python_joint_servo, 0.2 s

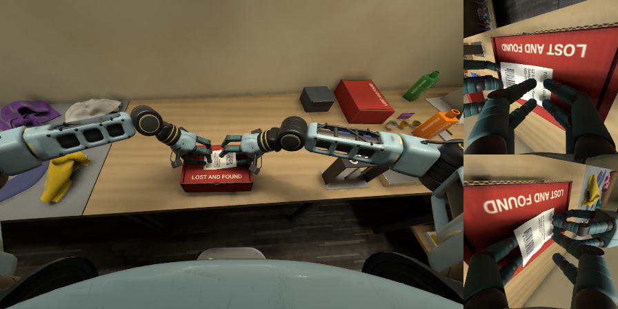R joints 70 49 -90 116 81 -34 -21, 438 4 120, 19 72 -67, 2 68 74, 44, tips 18 -34 130, 19 26 131, -19 27 131, -19 -35 130. L joints 80 55 -97 111 102 -49 -42, 437 85 100, 2 -57 -82, -2 82 -57, 9, tips 19 11 130, 19 -14 131, -19 -14 131, -19 10 130. Torso joints 696. Base. Head -1 56. Camera 123 0 584, 56 -1 -83, -1 -100 0
right.servo_j([1.229, 0.861, -1.578, 2.032, 1.406, -0.600, -0.362])
right.gripper.move(0.044)
right.move_thumb(0.018, -0.034, 0.130)
right.move_index(0.019, 0.026, 0.131)
right.move_middle(-0.019, 0.027, 0.131)
right.move_ring(-0.019, -0.035, 0.130)
left.servo_j([1.400, 0.959, -1.695, 1.932, 1.778, -0.859, -0.733])
left.gripper.move(0.009)
left.move_thumb(0.019, 0.011, 0.130)
left.move_index(0.019, -0.014, 0.131)
left.move_middle(-0.019, -0.014, 0.131)
left.move_ring(-0.019, 0.010, 0.130)
torso.move(0.696)
base.move(0.000, 0.000, 0.000)
head.move(-0.014, 0.980)

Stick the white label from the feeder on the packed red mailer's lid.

right.servo_j([1.231, 0.864, -1.577, 2.031, 1.413, -0.606, -0.367])
right.gripper.move(0.015)
right.move_thumb(0.018, -0.017, 0.127)
right.move_index(0.019, 0.002, 0.123)
right.move_middle(-0.019, 0.003, 0.123)
right.move_ring(-0.019, -0.007, 0.124)
left.servo_j([1.396, 0.958, -1.697, 1.926, 1.778, -0.859, -0.738])
left.gripper.move(0.017)
left.move_thumb(0.019, 0.018, 0.132)
left.move_ring(-0.019, 0.020, 0.133)
